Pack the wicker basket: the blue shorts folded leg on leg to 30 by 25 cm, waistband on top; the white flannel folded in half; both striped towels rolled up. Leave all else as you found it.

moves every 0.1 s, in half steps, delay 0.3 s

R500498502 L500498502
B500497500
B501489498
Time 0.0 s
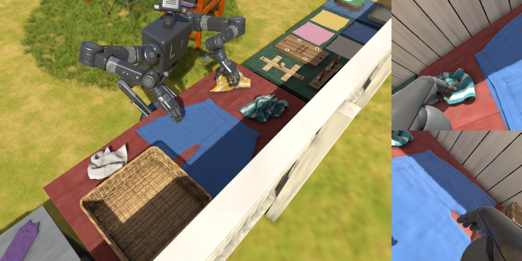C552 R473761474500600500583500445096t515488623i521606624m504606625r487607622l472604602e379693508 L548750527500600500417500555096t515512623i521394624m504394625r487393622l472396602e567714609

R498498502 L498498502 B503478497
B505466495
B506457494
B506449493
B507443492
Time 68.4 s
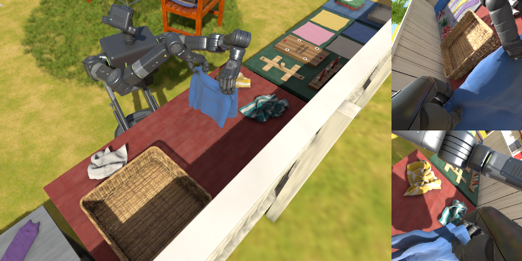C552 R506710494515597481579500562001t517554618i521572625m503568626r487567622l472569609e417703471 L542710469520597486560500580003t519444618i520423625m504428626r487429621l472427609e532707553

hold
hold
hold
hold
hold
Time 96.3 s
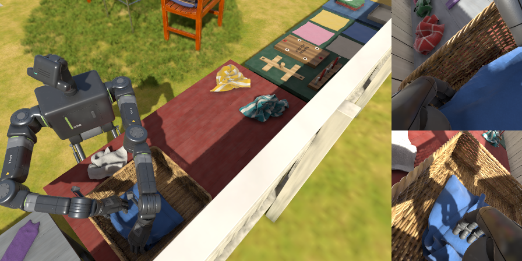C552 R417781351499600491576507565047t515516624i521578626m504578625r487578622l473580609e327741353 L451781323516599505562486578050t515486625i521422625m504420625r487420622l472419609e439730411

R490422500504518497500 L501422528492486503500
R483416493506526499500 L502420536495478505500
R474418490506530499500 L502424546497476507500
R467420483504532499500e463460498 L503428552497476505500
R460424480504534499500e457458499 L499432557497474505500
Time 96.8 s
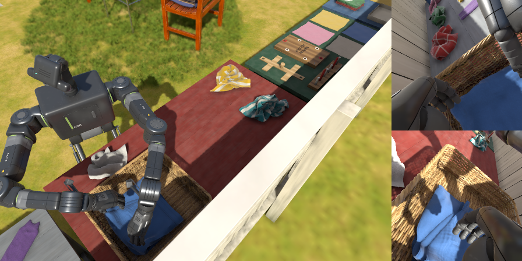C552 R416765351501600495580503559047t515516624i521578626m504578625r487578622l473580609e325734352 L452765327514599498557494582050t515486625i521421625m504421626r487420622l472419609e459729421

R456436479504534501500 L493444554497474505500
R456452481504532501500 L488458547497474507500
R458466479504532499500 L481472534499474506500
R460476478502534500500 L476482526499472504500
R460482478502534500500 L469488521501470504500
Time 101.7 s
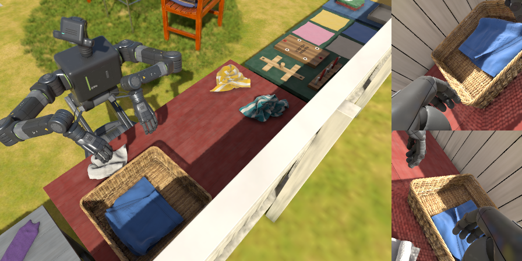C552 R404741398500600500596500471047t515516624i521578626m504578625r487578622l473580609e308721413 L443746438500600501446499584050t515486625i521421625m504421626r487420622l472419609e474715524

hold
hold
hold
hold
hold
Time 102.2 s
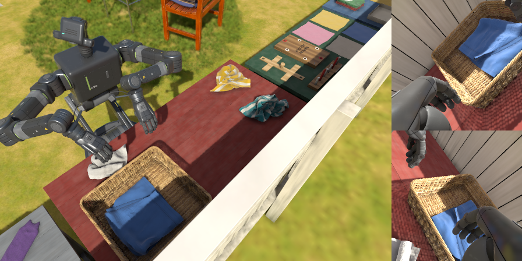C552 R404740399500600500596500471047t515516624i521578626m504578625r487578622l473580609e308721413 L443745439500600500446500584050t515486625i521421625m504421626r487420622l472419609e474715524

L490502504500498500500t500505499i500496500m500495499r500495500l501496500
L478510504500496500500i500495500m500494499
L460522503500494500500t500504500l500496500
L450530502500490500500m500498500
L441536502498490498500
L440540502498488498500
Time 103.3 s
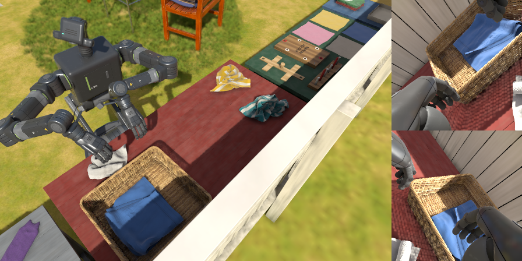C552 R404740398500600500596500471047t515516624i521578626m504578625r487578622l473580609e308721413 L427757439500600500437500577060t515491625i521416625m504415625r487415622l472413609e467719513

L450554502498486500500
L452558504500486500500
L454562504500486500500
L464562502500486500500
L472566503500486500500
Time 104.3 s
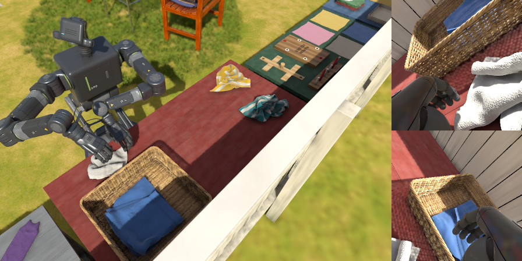C552 R404740398500600500596500471047t515516624i521578626m504578625r487578622l473580609e308721413 L408784438500600500423500563060t515491625i521416625m504415625r487415622l472413609e453733500

hold
hold
L500502502
hold
Lt500496500i500505500m500505500r500505500l500504500
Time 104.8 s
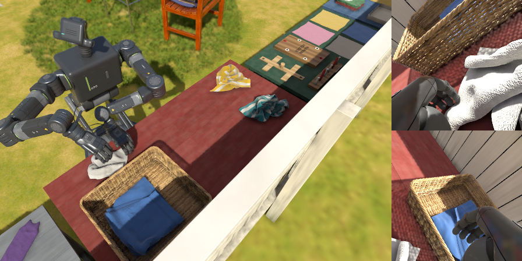C552 R404740399500600500596500471047t515516624i521578626m504578625r487578622l473580609e308721413 L408792438500600500422500563060t515491625i521416625m504415625r487415622l472413609e453737500

Li500505500
Lt500495500i500505500m500505500r500505500l500504500
Lt500496500i500505500m500505500r500505500l500504500
Lt500496500i500505500m500505500r500505500l500504500
Lt500496500i500505500m500505500r500505500l500504500
Lt500496500i500505500m500505500r500505500l500504500
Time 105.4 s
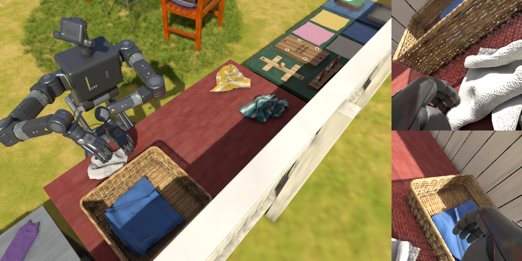C552 R404740398500600500596500471047t515516624i521578626m504578625r487578622l473580609e309721413 L408792438501600500422501563052t515486625i521418625m504421625r487421622l472418610e453737500

Lt500496500i500505500m500505500r500505500l500504500
Lt500495500i500505500m500505500r500505500l500504500
Lt500495500i500505500m500505500r500505500l500504500
Lt500495500i500505500m500505500r500505500l500504500
Lt500495500i500505500m500505500r500505500l500505500
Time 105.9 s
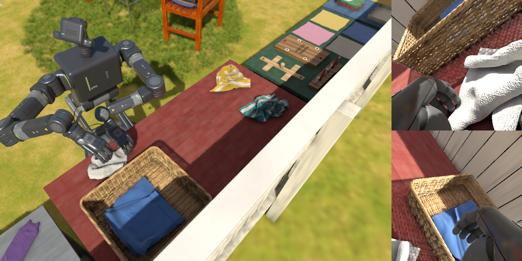C552 R404740399500600500596500471047t515516624i521578626m504578625r487578622l473580609e308721413 L408792438501600500422501563041t515481625i521421625m504428625r487428622l472424610e453737500

Lt500495500i500505500m500505500r500505500l500505500
Lt500495500i500505500m500505500r500505500l500506500
Lt500495500i500505500m500505500r500505500l500506500
Lt500495500i500505500m500505500r500505500l501506500
Lt500494500i500505500m500505500r500505500l501506500
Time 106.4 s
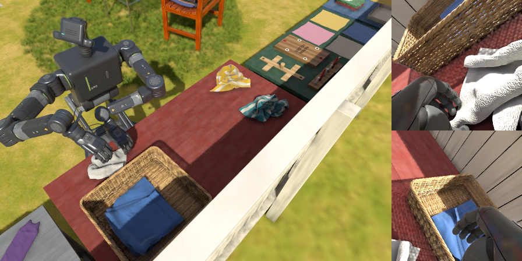C552 R404740398500600500596500471047t515516624i521578626m504578625r487578622l473580609e308721413 L408792438501600500422501563027t515473625i521426625m504436625r487437622l472432610e453737500

Lt499494500i500505500m500506500r500505500l500506500
Lt499494500i500506500m500506500r500506500l500506500
Lt500494500i500506500m500506500r500506500l500506500
Lt500493499i500506500m500507499r500506500l500506500
Lt500491499i500507499m500508498r500505500l500506499
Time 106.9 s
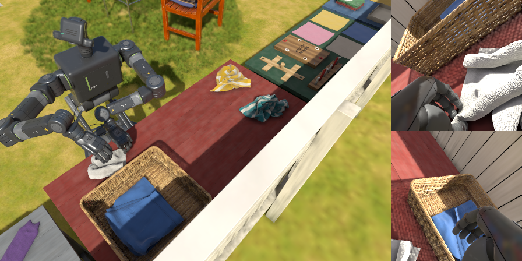C552 R404740398500600500596500471047t515516624i521578626m504578625r487578622l473580609e308721413 L408792438501600499422501563013t515465625i521431626m504443626r487445622l472442610e453737500

Li500507499m500508498
Lt500496499i500507500m501504498l500503500
Li500505500m501503498
Li500506500
Lt500488496i500505498m501507497r500499500l501499500
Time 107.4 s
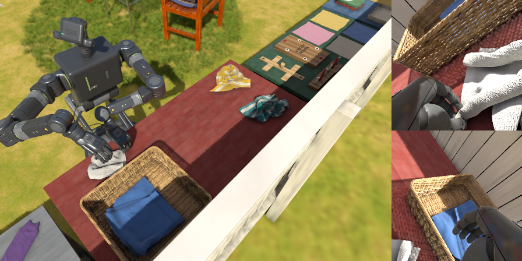C552 R404740398500600500596500471047t515516624i521578626m504578625r487578622l473580609e308721413 L408791438501600500422501563004t515462626i521439625m503447628r487452622l472450609e453737500

Lt502474490i499512495m501510495
Lt504462482i499518492m501514493
Lt504460479i499519491m501515492
hold
Li498520491r500501500
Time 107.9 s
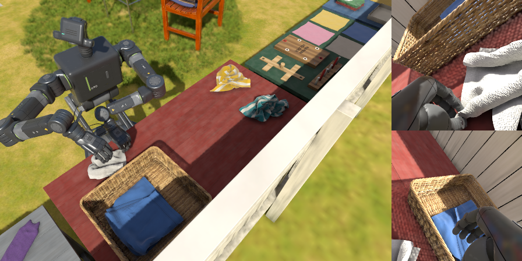C552 R404740398500600500596500471047t515516624i521578626m504578625r487578622l473580609e308721413 L408792438500600500422501563001t516460625i521442626m503447627r487452622l473450609e453737500

Lm503514493
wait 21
L503490504
L507478505
L515464508
L524458512
L537460516500502500500
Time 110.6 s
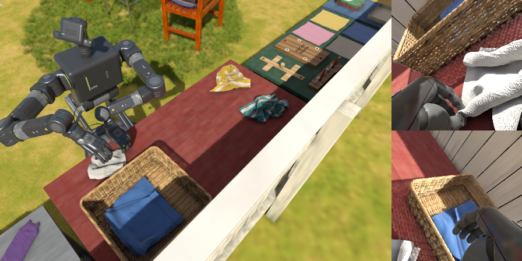C552 R404740398500600500596500471047t515516624i521578626m504578625r487578622l473580609e308721413 L408791438500600500422500563000t517458625i524441625m502448627r487453622l473450609e453736500

L546472521500504500500e540478532
L557480523500506500500e547482541
L563484526500506500500e553484548
L570486529500506500500
L574488532500506500500
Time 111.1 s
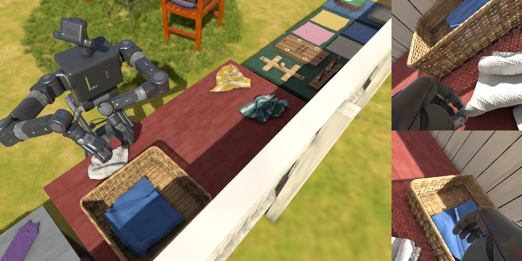C552 R404740399500600500596500471047t515516624i521578626m504578625r487578622l473580609e308721413 L415784441500600500423500564000t517458625i524441625m502448627r487453622l473450609e459732504

L577490534
L577492536500504500500
L573494534500506500500e546494567
L571496535500506500500e542492568
L567496535500506500500
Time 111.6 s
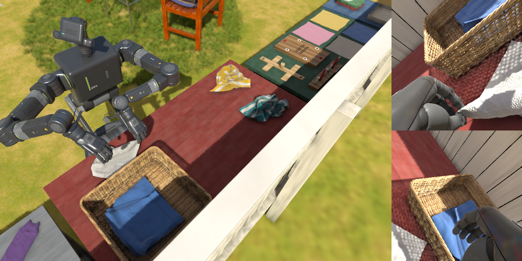C552 R404740398500600500596500471047t515516624i521578626m504578625r487578622l473580609e308721413 L431781447500600500426500567000t517458625i524441625m502448627r487453622l473450609e472730518

L565498536500506500500
L565498536500506500500
L565500536500506500500
L565498536500506500500
L563498536500506500500e522496571
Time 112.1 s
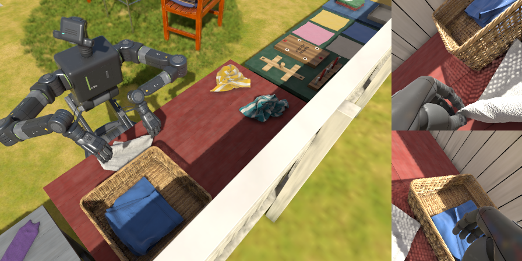C552 R404740398500600500596500471047t515516624i521578626m504578625r487578622l473580609e308721413 L448780455500600500429500571000t517458625i524441625m502448627r487453622l473450609e481729534

L563500536500506500500e518496570
L563500538500506500500e514498569
L563500538500506500500e512502569
L563500538500506500500e509502567
L561502538500506500500e505502564
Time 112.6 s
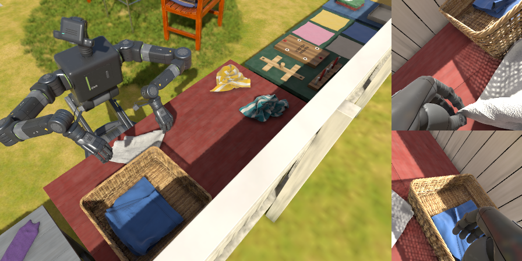C552 R404740399500600500596500471047t515516624i521578626m504578625r487578622l473580609e308721413 L464780465500600500433500575000t517458625i524441626m502448627r487453622l473450609e487729555

L561502538
L562502540500506500500
L562504540500506500500
L562506542500506500500
L560506543498506500500
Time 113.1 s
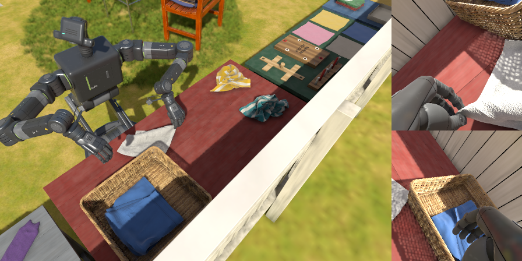C552 R404740399500600500596500471047t515516624i521578626m504578625r487578622l473580609e308721413 L478781473500600500437500577000t517458625i524441626m502448627r487453622l473450609e488729567

L558508543500506500500
L558508543500506500500
L558508541500506500500
L553508540500506500500
L542506531e493496532
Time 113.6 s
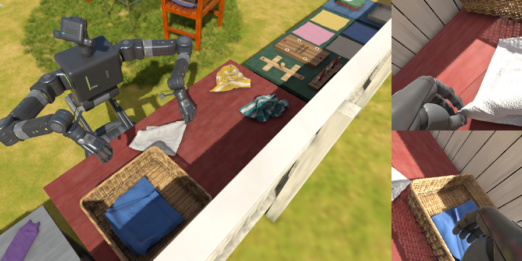C552 R404740399500600500596500471047t515516624i521578626m504578625r487578622l473580609e308721413 L492783483500600500441500580000t518458625i524441626m502448627r487453622l473450609e487731582

L528504524500502500500e495494521
L514500512
hold
hold
hold
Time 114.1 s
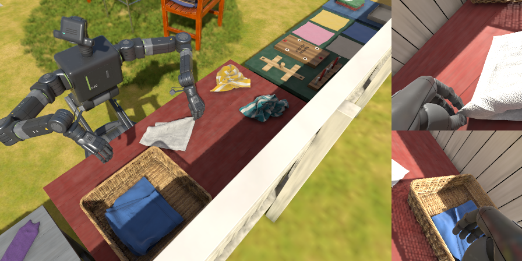C552 R404740399500600500596500471047t515516624i521578626m504578625r487578622l473580609e308721413 L504785491500600500444500583000t518458625i524441626m502448627r487453622l473450609e485731590

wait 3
L498498500
hold
L498498500
hold
L498498500
R500498502t500499500i500501500m500501500r500502500l500501500
R510498509500498500500
R523498516500494500500r500501500
R543500529500488500500
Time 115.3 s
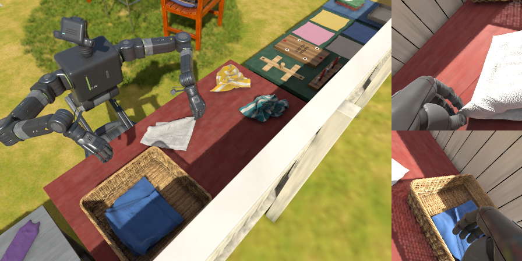C552 R404740399500600500596500471047t515516624i521578626m504578625r487578622l473580609e308721413 L504785491500600500444500583000t518458625i524441626m502448627r487453622l473450609e485731590

R559502537500484500500
R570504545500482500500
R573504547500480500500
R571506547500480500500e567496499
R570508545500480498500e565496501
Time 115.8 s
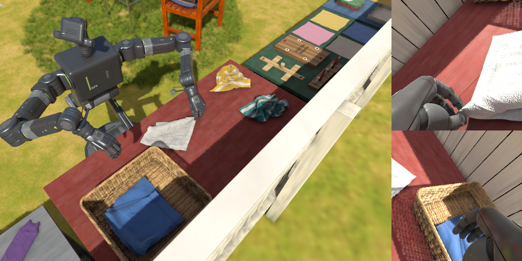C552 R413741404500600500598500479049t515515624i521579626m504579625r487579622l473581609e315721412 L504785491500600500444500583000t518458625i524441626m502448627r487453622l473450609e485731590

R570512543500480498500
R570514543500480498500
R568514541500482500500
R568514541500482500500
R567516539500480500500
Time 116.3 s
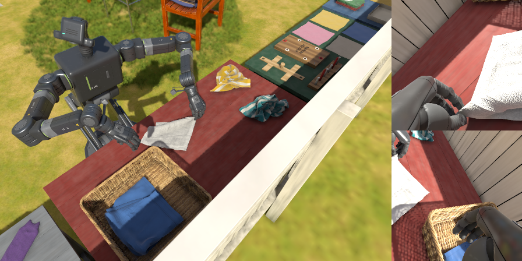C552 R432744416500600500600500497049t515515624i521579626m504579625r487579622l473581609e334721412 L505785491500600500444500583000t518458625i524441626m502448627r487453622l473450609e485731590

R567518537500480498500
R565518536500480498500e568504521
R565520536500480498500e567504523
R565522536500482500500
R569526537500482500500
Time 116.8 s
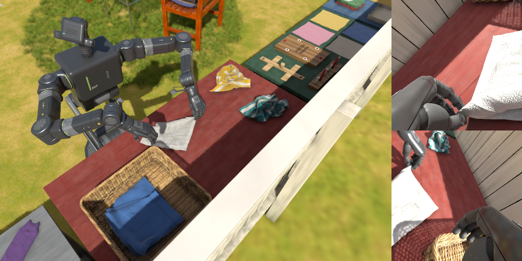C552 R448748425500600500599500512049t515515624i521579626m504579625r487579622l473581609e348722415 L505785491500600500444500583000t518458625i524441626m502448627r487453622l473450609e485731590

R571532537500482500500
R573536536500482498500
R575540536500484498500
R575544534500484498500
R570548533500484498500
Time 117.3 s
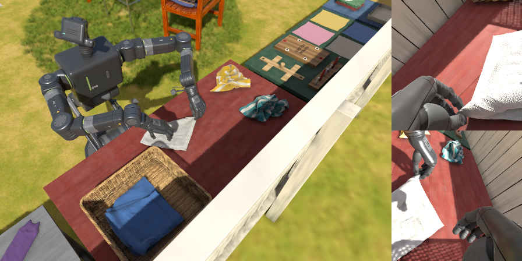C552 R466755434499600500596501529049t515515624i521579626m504579625r487579622l473581609e368725424 L505785491500600500444500583000t518458625i524441626m502448627r487453622l473450609e485731590

R564554530500482498500e575510571
R555558527498482498500e573506575
R546556521498484498500e569506582
R534560519500484498500
R520564513500486498500
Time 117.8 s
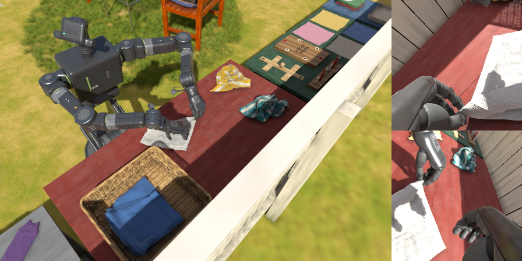C552 R482767442499600501591500541049t515515624i521579626m504579625r487579622l473581609e383729437 L505785491500600500444500583000t518458625i524441626m502448627r487453622l473450609e485731590

R510568509
R501568508
R497550507
R494532503e510516523
R494518499e520500535
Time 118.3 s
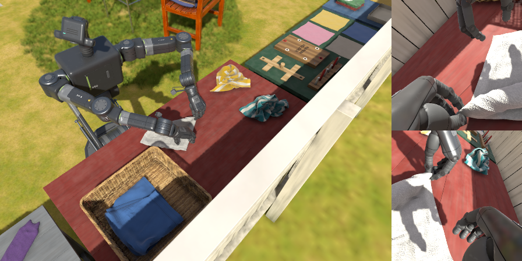C552 R489784445500600500587500550049t515515624i521579626m504579625r487579622l473581609e397734456 L505785491500600500444500583000t518458625i524441626m502448627r487453622l473450609e485731590

R493518505e519488539
Re512488524
R494502503
hold
R494496501
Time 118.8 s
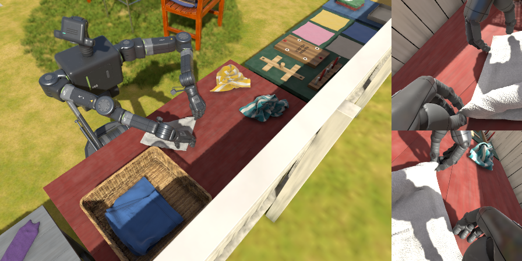C552 R489790446500600500587500550049t515515624i521579626m504579625r487579622l473581609e399734462 L505785491500600500444500583000t518458625i524441626m502448627r487453622l473450609e485730590

hold
hold
hold
R494496501
hold
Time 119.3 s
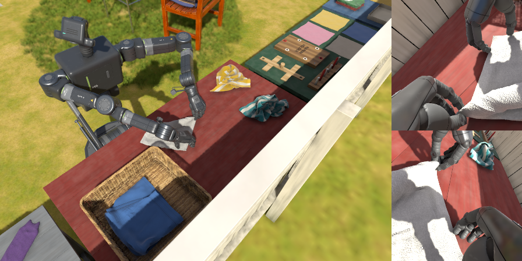C552 R489790446500600500587500550049t515515624i521579626m504579625r487579622l473581609e399733462 L505785491500600500444500583000t518458625i524441626m502448627r487453622l473450609e485731590

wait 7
R494500501e493516485
R494502501e488526476
Re488524478
hold
hold
hold
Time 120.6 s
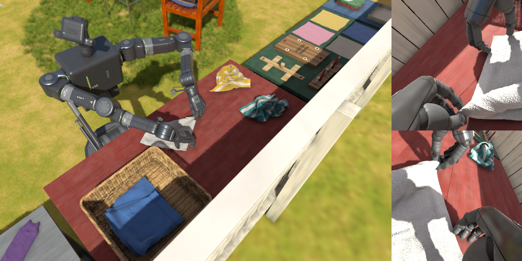C552 R489791446500600500587500550049t515515624i521579626m504579625r487579622l473581609e398737459 L505785491500600500444500583000t518458625i524441626m502448627r487453622l473450609e485730590

hold
hold
R494500503e499506496
R494502503e497510492
Re497510494
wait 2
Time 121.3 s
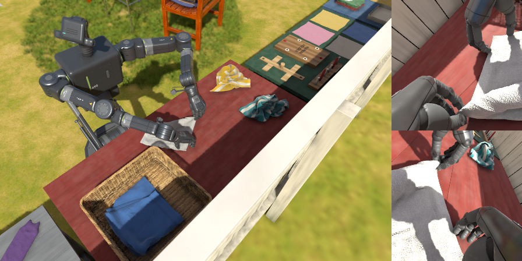C552 R489791446500600500587500550049t515515624i521579626m504579625r487579622l473581609e398737459 L505785491500600500444500583000t518458625i524441626m502448627r487453622l473450609e485730590

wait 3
R494500501
R494502501t501499501
hold
hold
Rt500503500i500497500m500498500r500497500l500498500
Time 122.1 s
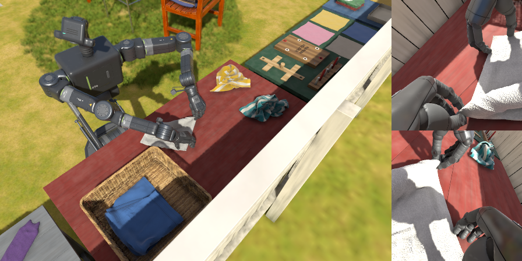C552 R489792446500600500587500550049t515515624i521579626m504579625r487579622l473581609e397738458 L505785491500600500444500583000t518458625i524441626m502448627r487453622l473450609e485731590

Rt500505500i500495500m500496501r500495500l500496500
R494502503i500495500r500495500
R494502503t500505500i500494500m500495500r500494500l500496500
Rt500505500i500494500m500494500r500494500l500496500
Rt501506500i500494500m500494500r500494500l500496500
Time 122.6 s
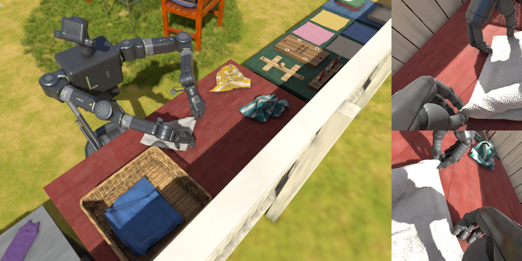C552 R489792446500600500587500550044t515517625i521576626m504576626r487576622l473578609e397738458 L505785491500600500444500583000t518458625i524441626m502448627r487453622l473450609e485731590

Rt501506500i500494500m500495500r500494500l500496500
Rt501507500i500494500m500494500r500494500l500495500
Rt500507499i500493499m500494499r500494500l500495500
Rt500507499i500493499m500494499r500494500l500495500
Rt500507500i500493500m500495500r500494500l500495500
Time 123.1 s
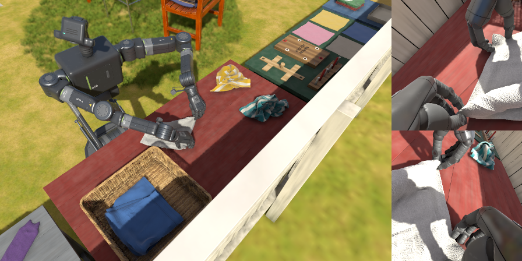C552 R489792446500600500587500550032t515522625i521569626m504568626r487566622l472572609e397739458 L505785491500600500444500583000t518458625i524441626m502448627r487453622l473450609e485731590

Rt500505500m500496500r500494500l500495500
Rt500505500i500493500m500496501r500494500l500494500
Rt500507499i500491499m500495500r500494500l500494500
Ri499491499m500495500r500494499l500494500
Rt500506500i499491499m500494500r500494499l500494500
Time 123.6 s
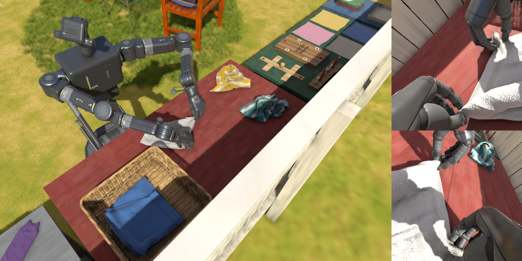C552 R489792446500600500587500550016t515530625i522562626m504560625r487557622l472564609e397739458 L505785491500600500444500583000t518458625i524441626m502448627r487453622l473450609e485731590

Rt500505500i499496499m500495500r500495500l501494500
Rt501506500m500494500l501494500
Rt501508499m500493499l500494500
Rt501511497i500490497m500496498
Rt503525490i499481494m500492495
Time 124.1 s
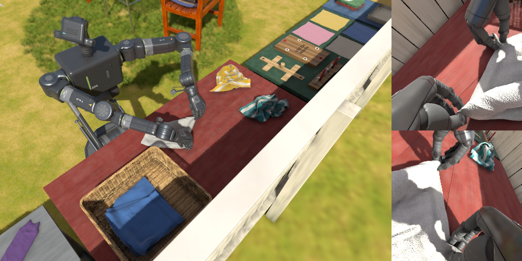C552 R489791446501600500586499550006t514535625i521557627m504553627r487548622l472553610e397739458 L504785491500600500444500583000t518458625i524441626m502448627r487453622l473450609e485731590

Rt505537482i498475490m501488493
Rt506540480i497475489m501487493
hold
R492504499
Rt507540479i498474488m504486493
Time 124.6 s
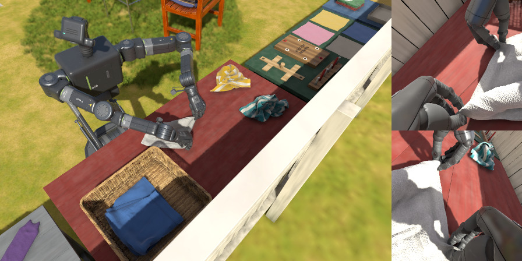C552 R489791446501600500587499550002t514537625i521555627m503553626r487548622l472549610e397739458 L505785491500600500444500583000t518458625i524441626m502448627r487453622l473450609e485731590

hold
R492504499i498473488
hold
Re497500494
R492504499t506541479
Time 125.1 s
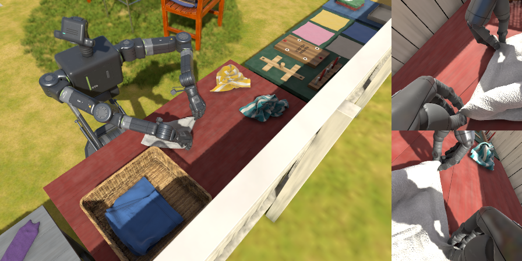C552 R489791446501600500587499550002t514537625i522555627m502552627r487548622l472549610e396740456 L505785491500600500444500583000t518458625i524441626m502448627r487453622l473450609e485731590

R492504499
hold
R492504501
R492506501e497498494
hold
